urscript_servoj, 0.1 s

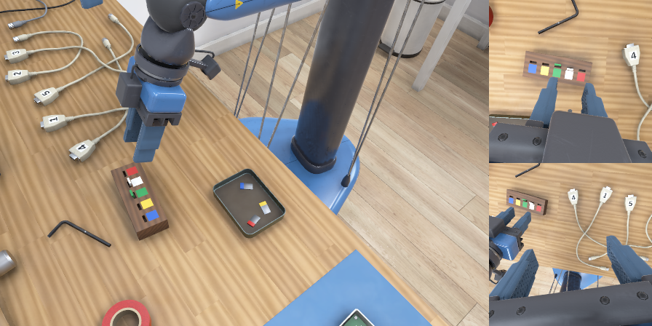R joints -32 29 83 6 -105 -172, 528 97 276, 5 16 -99, 46 -88 -12, 94. L joints 5 -3 94 -1 -68 -4, 505 261 109, 39 6 -92, 3 -100 -5, 36. Torso joints 845. Camera 552 660 561, -31 -53 -79, -89 45 5
servoj([-0.5669, 0.5073, 1.4534, 0.1102, -1.8279, -3.0102]) # right
rq_move(0) # right
servoj([0.0956, -0.0439, 1.6344, -0.0200, -1.1869, -0.0704]) # left
rq_move(157) # left
set_torso([0.845])

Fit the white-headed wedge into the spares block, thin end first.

servoj([-0.5661, 0.5096, 1.4477, 0.1102, -1.8254, -3.0110]) # right
servoj([0.1057, -0.0802, 1.7121, 0.0022, -1.2109, -0.0860]) # left
rq_move(68) # left
